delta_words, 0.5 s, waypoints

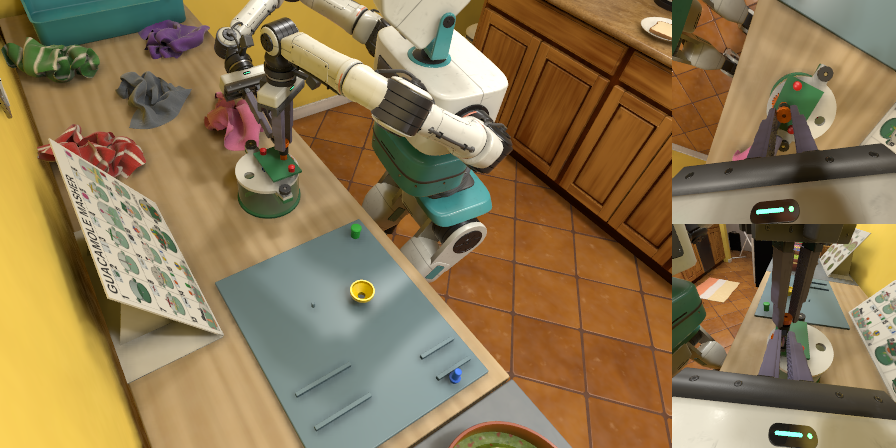R -112 736 936, 48 43 -77, -85 0 -53, 10. L -83 731 890, 0 100 0, -40 0 -91, 23. Base. Camera 893, 4 75 66, 100 -6 0

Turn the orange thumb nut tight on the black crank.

R right 0 tipaway 0 close 1 L away 1 cw 60 close 23 B500500500
